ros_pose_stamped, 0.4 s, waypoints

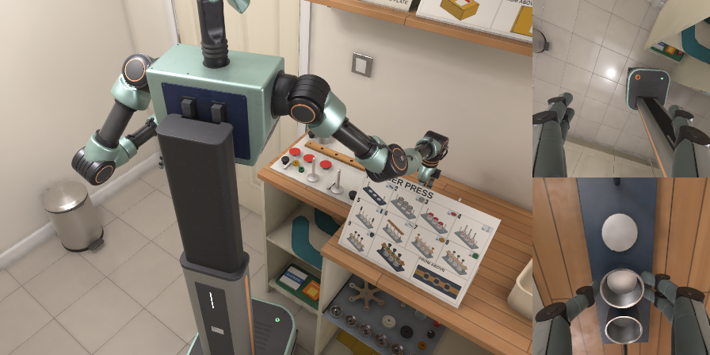R 424 -594 50, 0 0 -100, 94 -33 0, 53, tips 0 -35 146, 12 34 147, -12 35 146. L 214 282 127, 0 0 -100, 0 -100 0, 126, tips 0 75 145, 12 -74 147, -12 -74 147. Base. Camera -882 -474 1203, 70 26 -66, 33 -94 -3
right_pose: {position: {x: 0.4235, y: -0.5943, z: 0.0499}, orientation: {x: 0.817, y: 0.577, z: 0.000, w: 0.001}}
right_gripper: {position: 0.0529}
right_thumb: {thumb_x: 0.0000, thumb_y: -0.0354, thumb_z: 0.1457}
right_index: {index_x: 0.0115, index_y: 0.0342, index_z: 0.1468}
right_middle: {middle_x: -0.0115, middle_y: 0.0349, middle_z: 0.1465}
left_pose: {position: {x: 0.2145, y: 0.2818, z: 0.1270}, orientation: {x: -1.000, y: 0.000, z: -0.001, w: 0.000}}
left_gripper: {position: 0.1261}
left_thumb: {thumb_x: 0.0000, thumb_y: 0.0751, thumb_z: 0.1454}
left_index: {index_x: 0.0115, index_y: -0.0741, index_z: 0.1465}
left_middle: {middle_x: -0.0115, middle_y: -0.0741, middle_z: 0.1465}
base: {forward: 0.0000, left: 0.0000, turn_left: 0.000}

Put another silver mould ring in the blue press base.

right_pose: {position: {x: 0.4237, y: -0.5934, z: 0.0518}, orientation: {x: 0.817, y: 0.577, z: 0.002, w: 0.006}}
right_gripper: {position: 0.0621}
right_thumb: {thumb_x: 0.0000, thumb_y: -0.0402, thumb_z: 0.1456}
right_index: {index_x: 0.0115, index_y: 0.0389, index_z: 0.1467}
right_middle: {middle_x: -0.0115, middle_y: 0.0397, middle_z: 0.1465}
left_pose: {position: {x: 0.2145, y: 0.2827, z: 0.1267}, orientation: {x: -1.000, y: 0.000, z: -0.002, w: -0.001}}
base: {forward: 0.0000, left: 0.0001, turn_left: 0.000}
